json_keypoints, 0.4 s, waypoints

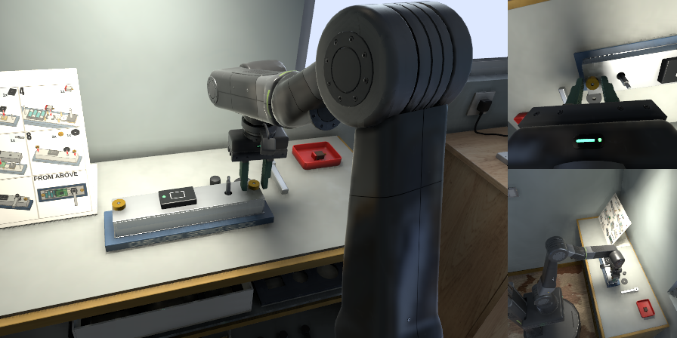R 562 16 87, 0 0 -100, 8 100 0, 33. Base. Camera -51 255 587, 76 -29 -58, -31 -95 7
{"arm": {"points": [562.4, 15.7, 207.4, 559.9, -10.5, 87.3, 564.0, 42.7, 87.5]}, "base": [0.0, 0.0, 0.000]}

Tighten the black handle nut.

{"arm": {"points": [562.7, 15.6, 208.2, 561.2, 5.9, 88.1, 563.1, 26.1, 88.2]}, "base": [0.0, 0.2, 0.000]}
